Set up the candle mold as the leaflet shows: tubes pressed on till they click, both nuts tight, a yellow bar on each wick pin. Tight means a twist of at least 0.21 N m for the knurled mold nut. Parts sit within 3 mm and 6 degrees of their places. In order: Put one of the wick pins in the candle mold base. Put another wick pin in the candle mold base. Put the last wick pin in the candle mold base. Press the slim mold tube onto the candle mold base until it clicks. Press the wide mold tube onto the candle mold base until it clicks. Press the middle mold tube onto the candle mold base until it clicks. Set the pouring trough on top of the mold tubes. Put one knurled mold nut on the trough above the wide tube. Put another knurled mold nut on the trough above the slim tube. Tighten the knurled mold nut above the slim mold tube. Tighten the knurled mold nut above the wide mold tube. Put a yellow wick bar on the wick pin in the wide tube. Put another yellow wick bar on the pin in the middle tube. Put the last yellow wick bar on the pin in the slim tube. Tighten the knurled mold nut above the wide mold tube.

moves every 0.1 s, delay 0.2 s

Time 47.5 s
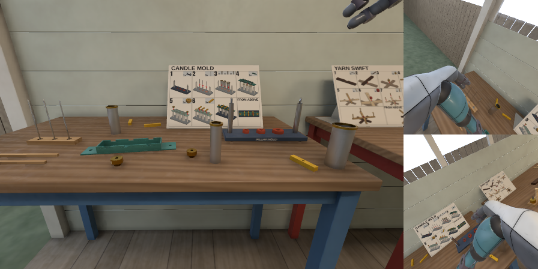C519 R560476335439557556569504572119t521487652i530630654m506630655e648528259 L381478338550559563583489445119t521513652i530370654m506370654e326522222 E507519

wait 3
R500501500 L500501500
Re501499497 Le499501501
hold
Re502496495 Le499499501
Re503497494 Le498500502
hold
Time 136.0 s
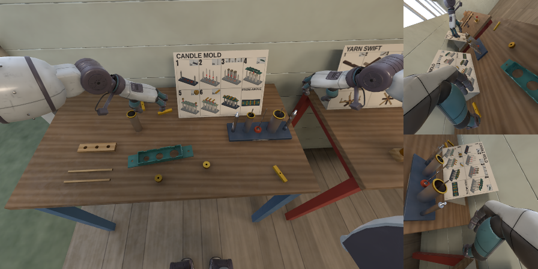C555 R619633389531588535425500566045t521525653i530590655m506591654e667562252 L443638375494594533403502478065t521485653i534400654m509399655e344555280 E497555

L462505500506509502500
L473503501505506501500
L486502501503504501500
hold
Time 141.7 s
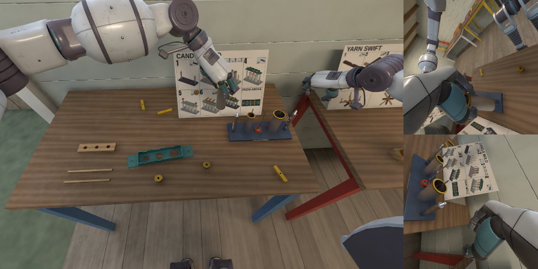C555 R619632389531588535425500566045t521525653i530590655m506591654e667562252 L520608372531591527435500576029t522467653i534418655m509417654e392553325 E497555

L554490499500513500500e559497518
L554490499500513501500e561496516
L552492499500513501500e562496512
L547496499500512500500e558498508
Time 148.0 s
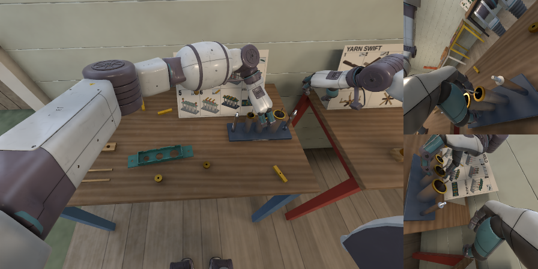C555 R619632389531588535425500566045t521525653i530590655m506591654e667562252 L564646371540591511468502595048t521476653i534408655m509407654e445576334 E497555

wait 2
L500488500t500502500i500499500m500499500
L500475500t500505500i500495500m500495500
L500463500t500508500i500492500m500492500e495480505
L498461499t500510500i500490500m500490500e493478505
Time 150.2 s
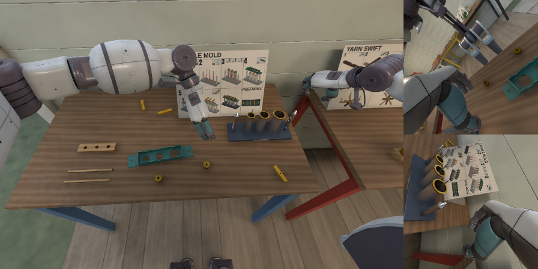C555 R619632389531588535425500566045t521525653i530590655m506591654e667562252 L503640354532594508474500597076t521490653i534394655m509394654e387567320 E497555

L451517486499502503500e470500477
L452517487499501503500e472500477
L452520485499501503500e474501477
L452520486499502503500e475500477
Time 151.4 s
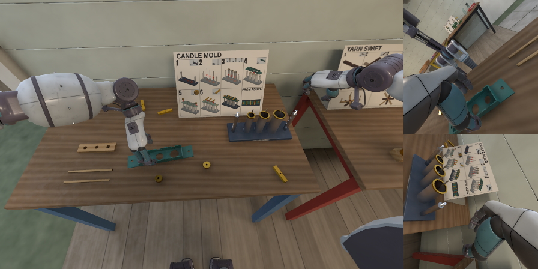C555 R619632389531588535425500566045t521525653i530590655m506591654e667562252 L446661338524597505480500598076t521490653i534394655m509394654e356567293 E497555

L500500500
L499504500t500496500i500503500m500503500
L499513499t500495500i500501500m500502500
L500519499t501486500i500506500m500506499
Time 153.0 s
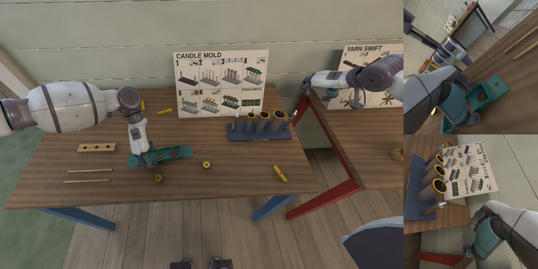C555 R619632389531588535425500566045t521525653i530590655m506591654e667562252 L446669337523597505480500598057t522481653i534403655m509403655e357571293 E497555

Lt500495500i500502500m500503499
Lt501483498i499506499m500508498
Lt502471495i499511498m500513497
L500499500t502470493i499513497m500514496
L500491500t502469493i499515497m500516496e500493501
L500483500i499516497
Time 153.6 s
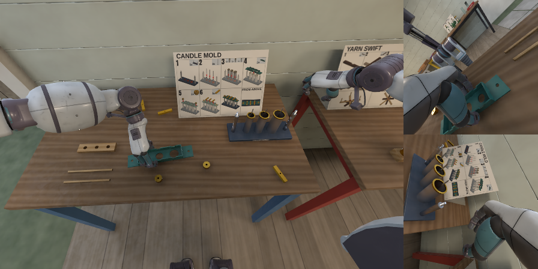C555 R619632389531588535425500566045t521525653i530590655m506591654e667562252 L446669337523597505480499598052t521479653i534406655m509406655e357571293 E497555

L500479501
L500482499
L500488499
L500495500
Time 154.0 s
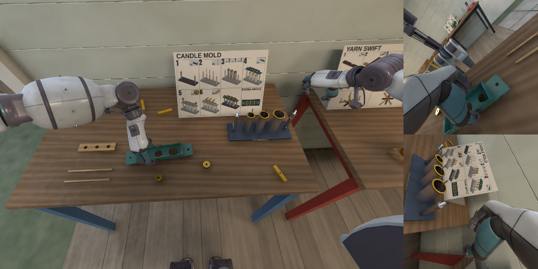C555 R619633389531588535425500566045t521525653i530590655m506591654e667562253 L446664338523597506480499598052t521478653i534406655m510406655e356568294 E497555

hold
hold
L509491503500501500500
L519481506
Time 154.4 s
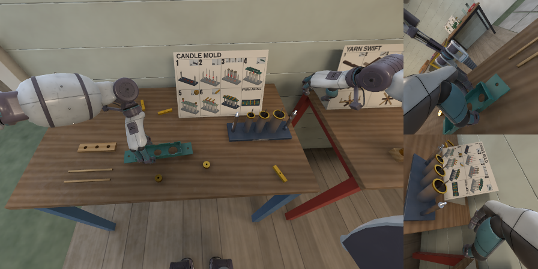C555 R619633389531588535425500566045t521525653i530590655m506591654e667562253 L446660338523597505480500598052t521478653i534406655m510406655e355567293 E497555

L529471509500501499500e513490519
L535466510500502499500
L539463511
L540462512500502499500t503470493m499517495
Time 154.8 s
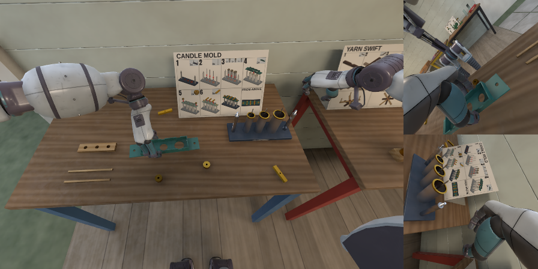C555 R619632389531588535425500566045t521525653i530590655m506591654e667562253 L455651340524597505481500598052t521478653i534406655m510406655e359565297 E497555

L541464513e526488526
L542468513500502499500e529488527
L545472514500502499500e533491528
L548477514e536495528
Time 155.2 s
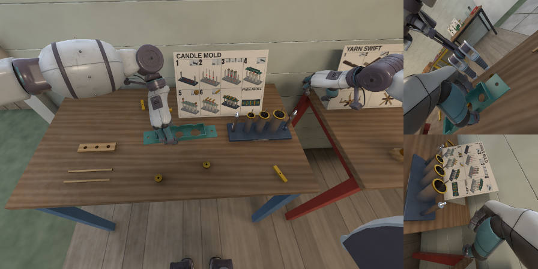C555 R619632389531588535425500566045t521525653i530590655m506591654e667562253 L473635346524597504484500599052t522478653i534406655m509406655e369561308 E497555

L551482515500501499500e540496527
L552486515500502498500e543497526
L552490516501502498500e545499524
L552492516501502499500e547500522
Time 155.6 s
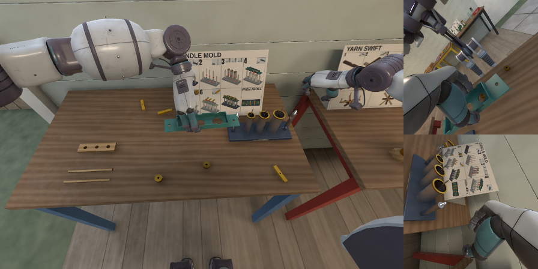C555 R619632389531588535425500566045t521525653i530590655m506591654e667562252 L491627351525597503486500599052t522479653i534406655m509406655e384557321 E497555

L553492516e549499520
L553492516501501499500e550499518
L553493515501502498500e550499516
L553493515e552498514
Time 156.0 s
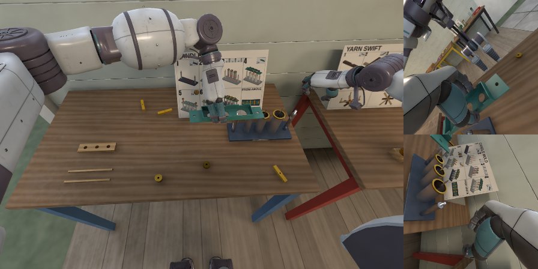C555 R619632389531588535425500566045t521525653i530590655m506591654e667562253 L517623359526597502489501599052t522479653i534406655m509406655e406557331 E497555

L553493516501501499500e554497511
L552493516501502499500e556497508
L551494515e556498505
L547497514501501499500e553499502
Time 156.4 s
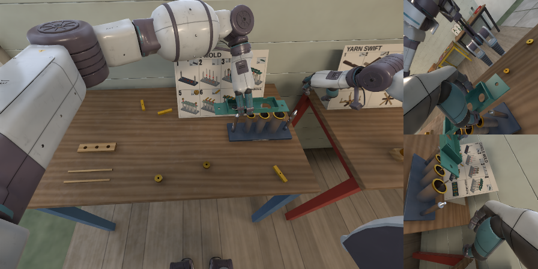C555 R619632389531588535425500566045t521525653i530590655m506591654e667562252 L540619365527596501492501600052t522479653i534406655m509406655e429556337 E497555

L532508510e537503499
L515517505
L503513502
L499504501501500499500
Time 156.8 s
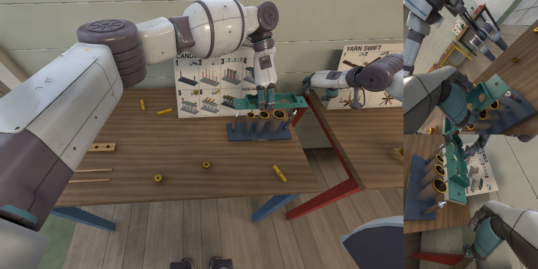C555 R619633389531588535425500566045t521525653i530590655m506591654e666562253 L557621370528596500494501600052t522479653i534406655m509406655e451556338 E497555

hold
hold
hold
hold
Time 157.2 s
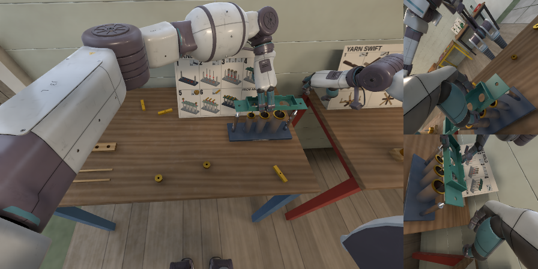C555 R619632389531588535425500566045t521525653i530590655m506591654e667562253 L558623371529596501494501600052t522479653i534406655m509406655e454558338 E497555

L500507500
L499515500501501499500
L500518500
L500515500500501500500
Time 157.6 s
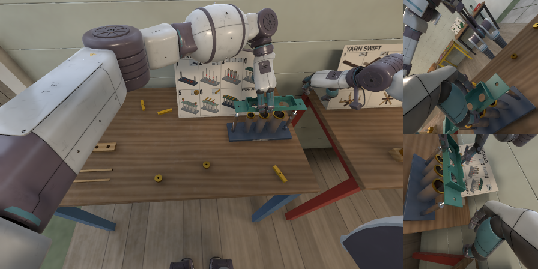C555 R619632389531588535425500566045t521525653i530590655m506591654e667562253 L558625371529596501494500600052t522479653i534406655m509406655e453559338 E497555

L500509500
hold
hold
hold
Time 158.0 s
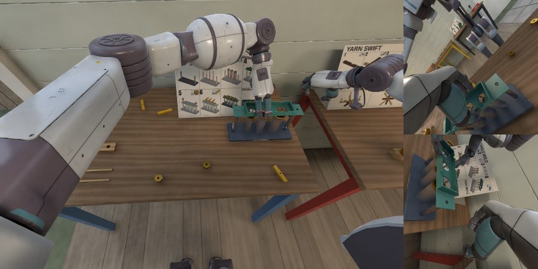C555 R619632389531588535425500566045t521525653i530590655m506591654e667562252 L558631371529596501495500600052t522479653i534406655m509406655e454563337 E497555

L500502500
L500505500e500499500
L500506500
L500505500
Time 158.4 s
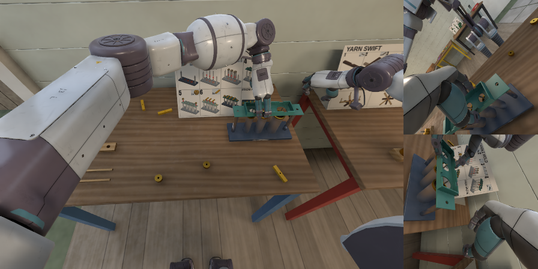C555 R619632389531588535425500566045t521525653i530590655m506591654e667562253 L558631371529596501495500600052t522479653i534406655m509406655e455563337 E497555

L500503500
hold
hold
hold
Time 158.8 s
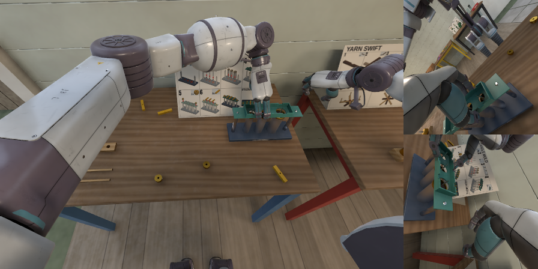C555 R619632389531588535425500566045t521525653i530590655m506591654e667562252 L558633371529596501495500600052t522479653i534406655m509406655e455563337 E497555

L500507500
L499512500
L499510499
L500502500
hold
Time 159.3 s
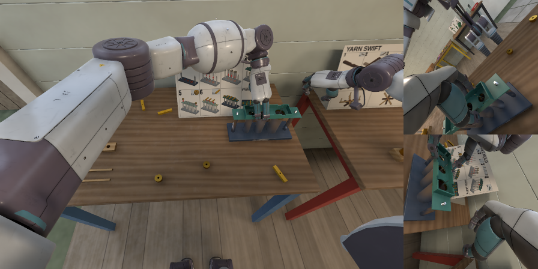C555 R619633389531588535425500566045t521525653i530590655m506591654e667562253 L558636371529596501495500600052t522479653i534406655m509406655e455565337 E497555

hold
Lt502477495i498511498m499513496
Lt501492499i499504500m500504499
Lt500501500i500499500m500499500
hold
Li500499500m500499500
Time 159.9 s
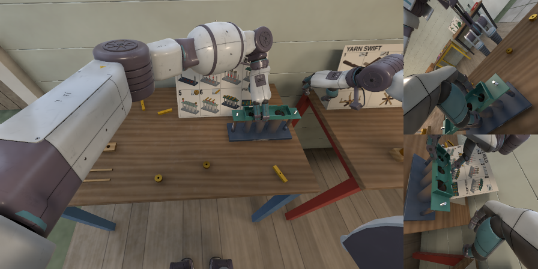C555 R619633389531588535425500566045t521525653i530590655m506591654e667562253 L558637371529596501495500600053t522480653i534406655m509406655e455565336 E497555

Lt500501500i500499500m500499500
Lt500502500i500497500m500497500
Lt500506500i500493500m500493500
Lt499506500
Lt499504500i500497500
Lt499501500
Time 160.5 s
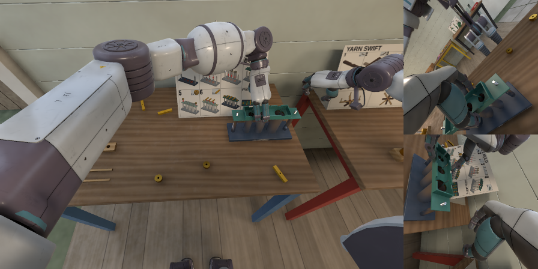C555 R619632389531588535425500566045t521525653i530590655m506591654e667562252 L558637371529596501495500600065t522485653i534399655m509399655e455565336 E497555

hold
Lt500499500
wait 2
Rt500499500i500502500m500501500
Rt500491502i501512502m500507501
Rt500478502i502521502m501519502
Rt500469500i503531499m502529501
Rt501475498i503527497m503529499
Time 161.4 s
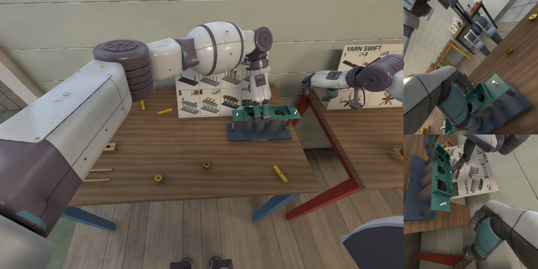C555 R619632389531588535425500566050t521523654i530594656m506593655e667562253 L558637371529596501495500600068t521486653i534398655m509397655e455565336 E497555

Rt500482497m502521498
hold
hold
hold
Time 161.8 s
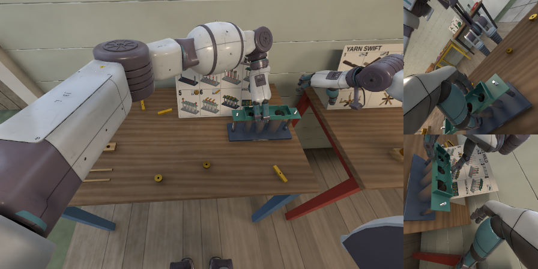C555 R619632389531588535425500566119t522489653i533629654m509628655e667562253 L558637371529596501495500600068t521486653i534398655m509397655e455565336 E497555

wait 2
R505500494500496500500t500508502i500496501m500498500 L500488500t500498500i500502500m500502500
R510501487500491500500t500511502i500493501m500495500 L499475499t500495500i500505500m500506500e495485503
R515500480500487500500t500513501i500490500m500491500 L495467495500497501500t500492500i500508500m500509500e486480504
R518501475500484500500t500512500i500490500m500490500 L488471489499494502500t500496500i500505500m500506500e475485503
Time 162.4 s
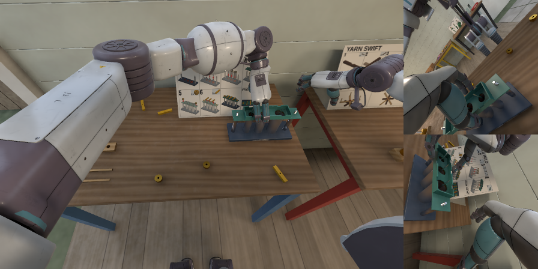C555 R620633388530588536423500564119t521488652i533628654m509630655e667561251 L558635370529596501495500600067t521486653i534398655m509398655e455565336 E497555

R520501473500483500500t500510500i500491500m500489500 L478488481498489503500t500496500i500505500m500506500e459495502
R521501473499482501500t500510500i500491500m500490500 L468506475498485503500t500497500i500504500e446503498
R520501475499482501500t500510500i500490500m500489500 L463516471497483504500t500496500e441507495
R518499478500484500500t500511500i500489500m500489500 L463515471497482504500t500499500e443505492
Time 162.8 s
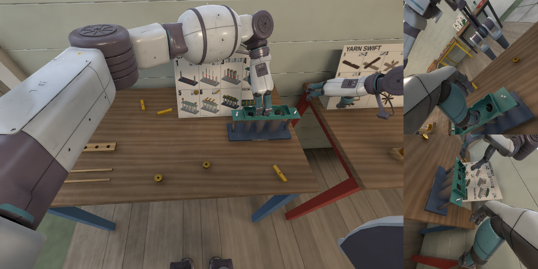C555 R626633379522588542411500546092t522504653i533615655m509618654e670550244 L552624367526597504486500599053t522480653i534406655m509406655e443558338 E497555

R515500481500487500500t500510500i500489500m500489500 L464516470497482504500t500493499i499504499m499503499e446504489
R512499486500490501500t500509500i500489500m500490500 L465516470497482504500t500499500i499500500m500500499e449502487
R507500493t500508500i500489500m500490500 L466518471497482504500i500499500m500499500e452503485
Rt500501500i500495500m500494500 L466522472497482504500t500502500e455505484
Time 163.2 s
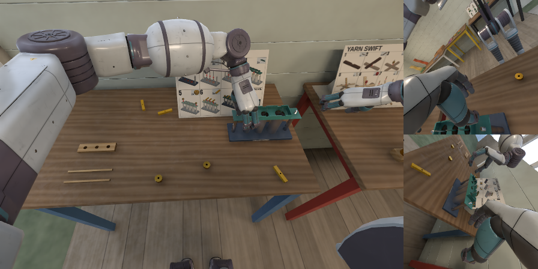C555 R634633368512588546403500524066t522517653i533601655m509604655e671541238 L537631354518598507460501592046t522476653i534410655m509409655e419560334 E497555

Rt500502500i500496500m500495500 L467524474497482504500e459504484
R499500500499500499500t500499500i500499500m500499500 L469527475496482503500e462505483
Rt500507499i500495499m500497499 L471530476496482503500
Rt500501500i500499500m500499500 L473531478496483503500
